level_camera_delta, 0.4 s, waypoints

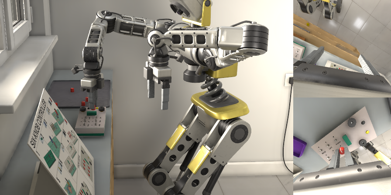R -209 615 1667, 0 100 1, 31 -1 95, 16. L 41 487 1374, 0 100 0, 34 0 -94, 110. Base. Camera 710, 0 33 94, 100 -1 0

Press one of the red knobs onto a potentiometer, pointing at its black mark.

R515521458499494501484 L499500500500500500500 B500500500
